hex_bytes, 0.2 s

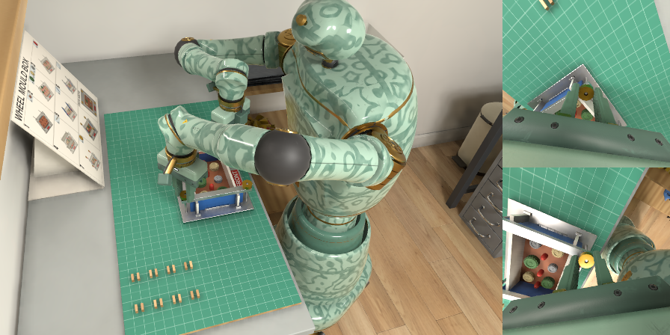R -11 775 890, 0 100 0, 60 0 80, 25. L -115 775 681, 0 100 0, -85 0 52, 25. Base. Camera 867, 4 70 71, 100 -6 0

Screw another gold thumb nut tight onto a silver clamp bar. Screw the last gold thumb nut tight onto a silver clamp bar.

80380880D7FD801D78DBE7FF80080080480BD82FFF800800800
